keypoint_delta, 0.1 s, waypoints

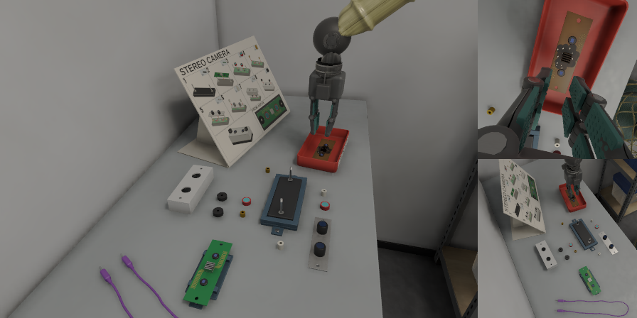R 208 397 772, -1 100 -1, 91 0 -42, 25. Camera 498, -3 54 84, 100 5 0

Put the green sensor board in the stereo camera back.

R420491384495501503508501497
